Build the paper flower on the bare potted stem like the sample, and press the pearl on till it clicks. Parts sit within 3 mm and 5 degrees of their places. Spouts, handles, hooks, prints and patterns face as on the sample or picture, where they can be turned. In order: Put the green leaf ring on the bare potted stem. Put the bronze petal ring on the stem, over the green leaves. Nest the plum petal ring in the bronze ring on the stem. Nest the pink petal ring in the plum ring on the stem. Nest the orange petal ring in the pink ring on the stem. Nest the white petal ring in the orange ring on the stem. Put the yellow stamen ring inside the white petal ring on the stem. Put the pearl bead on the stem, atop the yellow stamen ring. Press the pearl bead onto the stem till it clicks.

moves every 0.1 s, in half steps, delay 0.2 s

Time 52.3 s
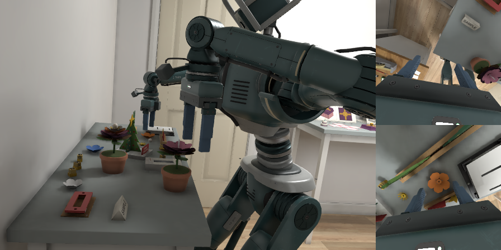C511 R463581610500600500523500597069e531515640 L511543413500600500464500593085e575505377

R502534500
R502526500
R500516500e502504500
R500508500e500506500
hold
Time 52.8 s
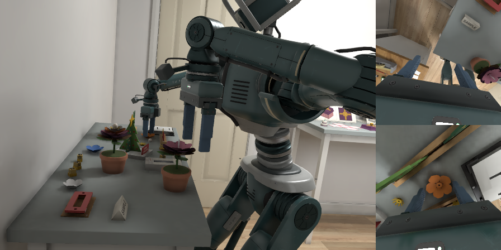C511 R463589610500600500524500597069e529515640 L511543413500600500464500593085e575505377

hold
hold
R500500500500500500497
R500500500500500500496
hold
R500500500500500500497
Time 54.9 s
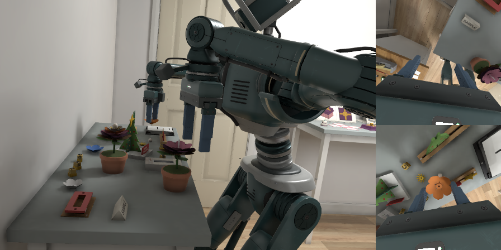C511 R470567587500600500527500596059e522515639 L511543413500600500464500593085e575505377

R530482398498504498500
R528484400498506500500
R528484398498506500500
R530484398498506500500e397472432
R530484396e397464422
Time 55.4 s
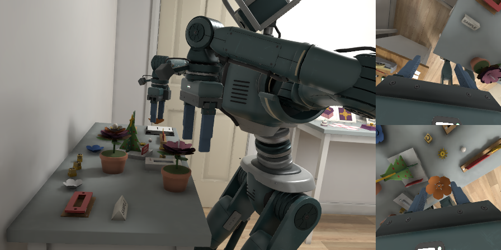C511 R477562560500600501531500595059e498511629 L511543413500600500464500593085e575505377

R528482398500504500500
R528482398498506498500
R528484398498506498500
R528484398498506500500
R528484398e448470381
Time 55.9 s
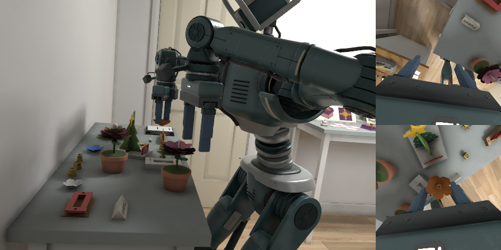C511 R485557532500600500535500594059e472502603 L511543413500600500464500593085e575505377

R528484398500504500500e460468379
R528484398500504500500e472472380
R528482398498504500500e484478384
R528484398498504500500e494482386
R528484398498504500500e502484390
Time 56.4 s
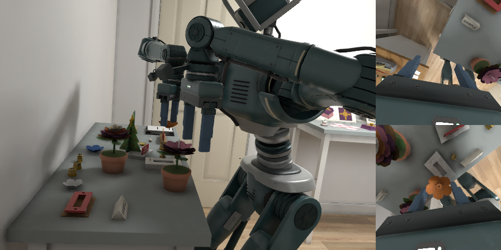C511 R493553505500600501539499592059e462495571 L511543413500600500464500593085e575505377

R528486400e510486396
R526490406498502500500
R519494422
R513498444500502500500
R509502466
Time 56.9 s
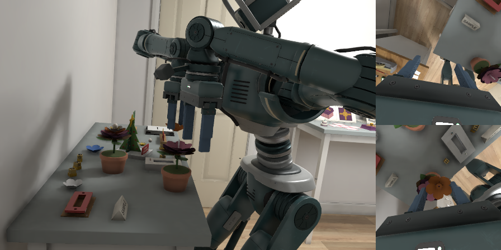C511 R500549479500600500541500591059e465492544 L511543413500600500464500593085e575505377

R504506482
R500506492
R500506498
hold
hold
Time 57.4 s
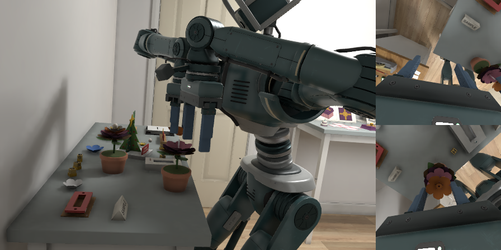C511 R502550472500600500542500591059e467492539 L511543413500600500464500593085e575505377

hold
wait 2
R502508498
R504516498
R504518498500498500500
R502514500
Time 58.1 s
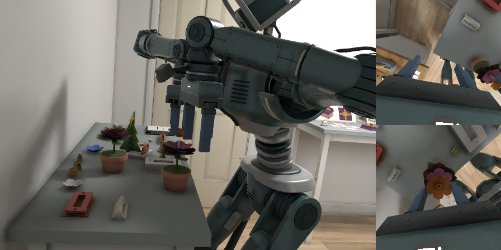C511 R502552472500600500542500591059e467493538 L511543413500600500464500593085e575505377

R500518500
R500522500
R500520500
R500516500
R500510500
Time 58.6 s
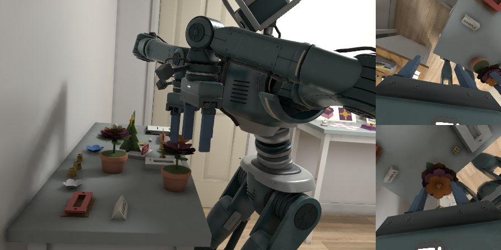C511 R502557472500600500541500591059e466496538 L511543413500600500464500593085e575505377

hold
hold
hold
R500500500500500500509
hold
hold
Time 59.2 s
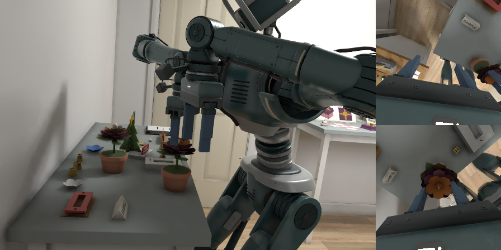C511 R502558472500600500541500591063e466496538 L511543413500600500464500593085e575505377

hold
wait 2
R498486504 L488506506500500500470
R494474512 L472512514
R479470538500492500500 L452522527500502500500
R465474565500484500500 L437528537500504500500
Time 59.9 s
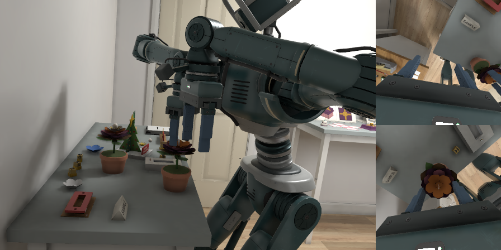C511 R502556473500600500541500591068e466495539 L509544414500600500464500593078e572504377

R457478583500474500500 L423534543500508500500
R452480589500468500500 L415536547500508500500
R453482587500464500500 L413540549500508500500
R455484585502464500500e500504602 L413540549500508502500e407500534
R459486581502464500500e508502596 L413538549500510502500
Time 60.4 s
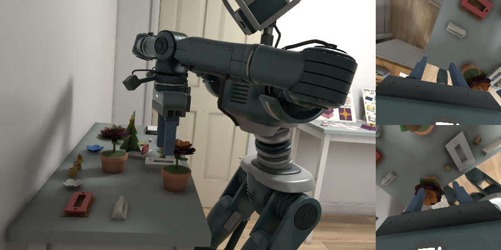C511 R492550492500600499522501598068e462495564 L491552425501600500469500595055e548504382

R457486583502462500500 L413538549500510502500
R455484585502462500500 L411540548500510502500
R452484587502464500500 L411540548500510502500
R457486583500470500500 L413538549500510500500
R461488575500476500500 L413538547500508500500
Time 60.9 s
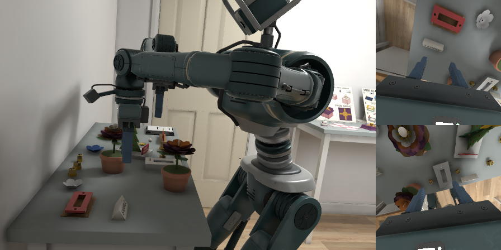C511 R480546514500600500488500599068e466498590 L467563438500600500477500597055e525507394

R469490557502486500500 L411540548500508502500
R481494536502494500500 L415540547500508502500
R490496518 L419540543500508502500
L429536537
L446530527500504502500
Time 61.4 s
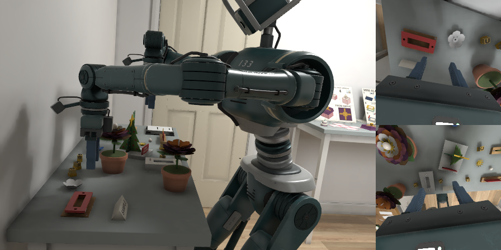C511 R472543530500600500473500596068e473501604 L445573450501600500484500599055e508513414

L464522517
L482516508
L492510502
L498506500
L500504500
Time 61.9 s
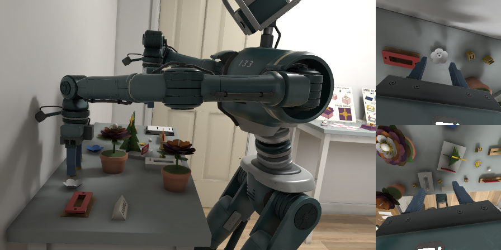C511 R472543530500600500473500596068e473501604 L434580456500600500487500599055e502517425

L500502500
hold
hold
L500512500500498500500
L500526500
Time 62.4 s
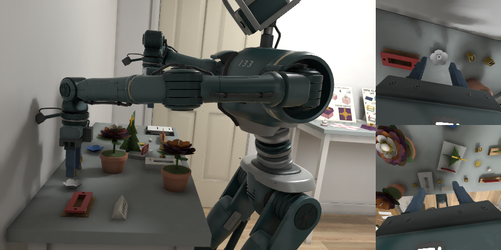C511 R472543530500600500473500596068e473501604 L434581456500600500487500599055e502517425

L500534500
L500534500
L500526500
L500518500
L500508500
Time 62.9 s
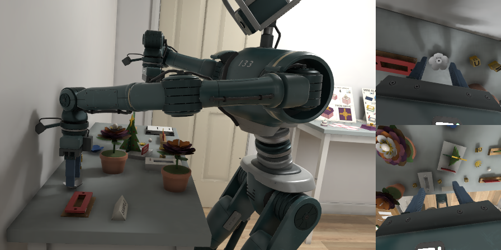C511 R472543530500600500473500596068e473501604 L434588456500600500486500599055e502521426

hold
hold
L500498500500500500497
L500500500500500500496
L500500500
L500500500500500500497
